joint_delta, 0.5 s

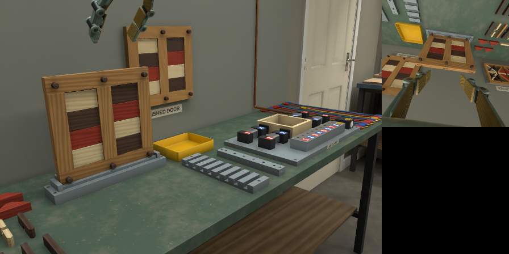R joints -33 21 107 -66 25 88, 835 364 426, 72 0 -70, 0 100 0, 100. Torso joints 135. Base. Camera 87 803 412, 71 -65 -28, -69 -73 -3

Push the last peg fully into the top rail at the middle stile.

R493488504528511477500 B500500500
